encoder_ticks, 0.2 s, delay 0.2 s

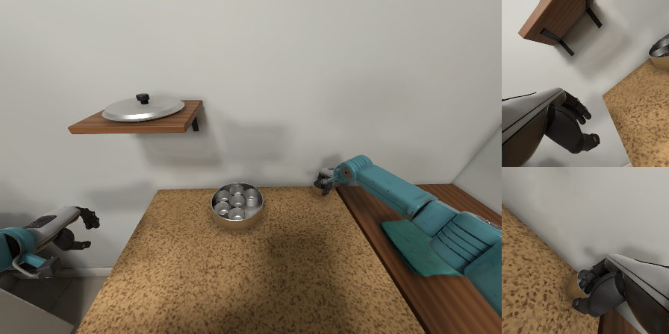R joints 73 35 -63 56 52 -49 22, 705 -331 822, 4 0 -100, 100 -2 4, 21, tips 15 29 125, 21 65 126, 4 64 125. L joints 54 97 -62 137 23 -49 80, 459 388 932, 30 4 -95, -95 -12 -30, 31, tips 15 -24 124, 21 -70 126, 4 -70 125. Torso joints 254. Base. Head -3 35. Camera 178 -4 1325, 81 -4 -58, -5 -100 0
2874,2449,1336,2680,2638,1489,2303,21,15,29,125,21,65,126,4,64,125,2659,3146,1341,3603,2315,1494,2955,31,15,-24,124,21,-70,126,4,-70,125,254,0,0,2048,2016,2451

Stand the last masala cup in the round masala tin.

2873,2449,1336,2680,2637,1490,2303,9,15,36,125,21,59,126,4,59,125,2659,3146,1341,3603,2315,1494,2954,31,15,-24,124,21,-69,126,4,-69,125,254,0,0,2048,2017,2450
